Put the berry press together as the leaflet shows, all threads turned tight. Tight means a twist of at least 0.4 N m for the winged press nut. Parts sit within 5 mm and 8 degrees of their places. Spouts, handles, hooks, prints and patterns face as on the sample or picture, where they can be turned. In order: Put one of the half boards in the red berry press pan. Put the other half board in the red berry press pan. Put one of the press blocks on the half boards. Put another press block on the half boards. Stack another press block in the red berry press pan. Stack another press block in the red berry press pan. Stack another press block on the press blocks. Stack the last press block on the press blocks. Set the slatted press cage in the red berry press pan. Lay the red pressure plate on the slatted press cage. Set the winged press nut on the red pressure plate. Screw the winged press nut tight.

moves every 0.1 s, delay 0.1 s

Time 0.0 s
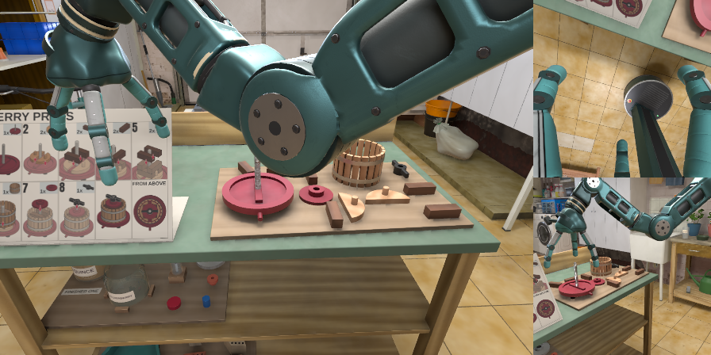C528 R447544356499600505599502483148t500416653i573542653m427542653e511520317

hold
B504500504
B514500514
B527501528
R500501503 B540502542
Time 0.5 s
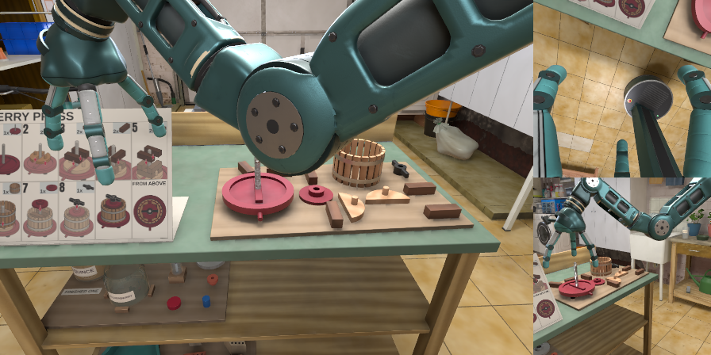C528 R444543355498600505599502488148t500416653i573542653m427542653e510520321

B550502551
B557503556
R500501502 B561503561
B560503561
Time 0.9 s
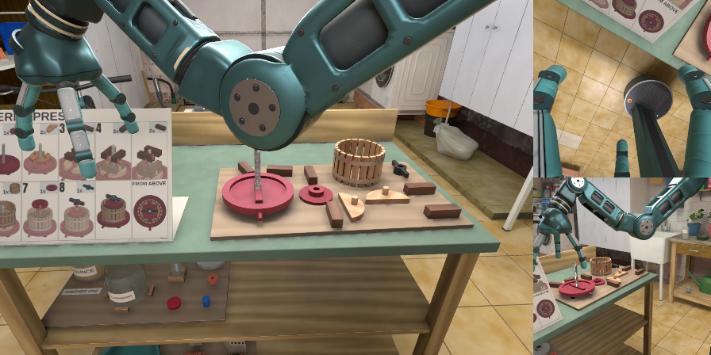C528 R432543360498600504600502505148t500416653i573542653m427542653e503520335

B556503557
B549503551
B540502540
B528501526
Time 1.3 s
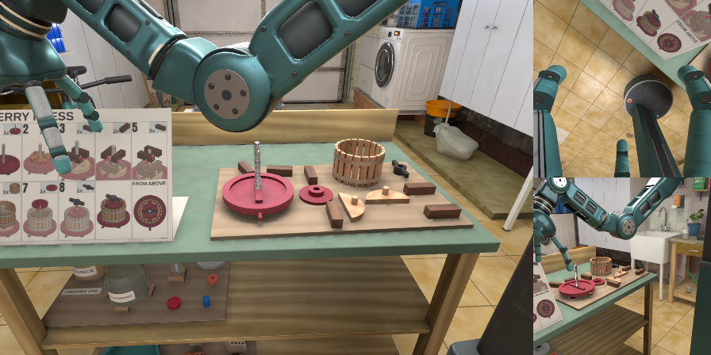C528 R420544360497600504598502520148t500416653i573542653m427542653e494520347

R500499498 B514501513
hold
R500498496
hold
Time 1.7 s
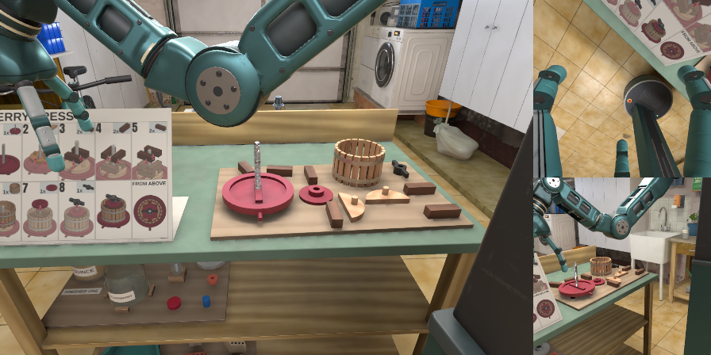C528 R418544360497600504597502522148t500416653i573542653m427542653e492520349

hold
hold
hold
hold
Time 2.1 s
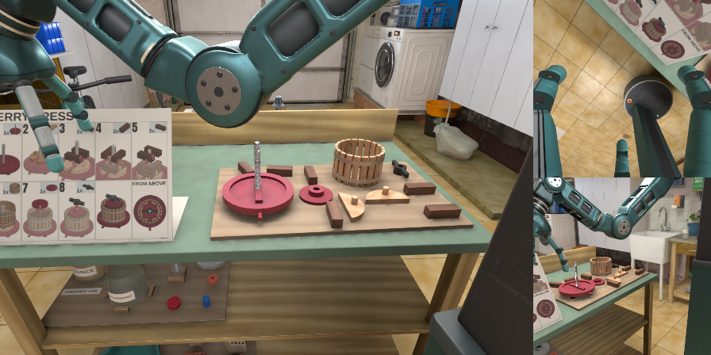C528 R418544361497600504597502522148t500416653i573542653m427542653e493520349

hold
hold
B500500500
E490503
